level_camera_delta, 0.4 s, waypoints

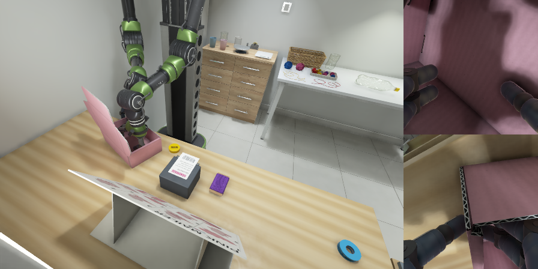R -340 573 739, -18 93 -31, 73 -9 -67, 3, tips 0 -10 142, 12 11 144, -12 11 145. L -291 580 617, -50 85 19, 78 53 -33, 64, tips 0 40 145, 12 -41 147, -12 -41 147. Base. Camera 619, 5 64 77, 100 -7 0

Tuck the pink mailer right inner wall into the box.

R501499498500500500497t500511496i500496499m500490496 L497492509504500505522t500522501i500500500m500500500 B500500500
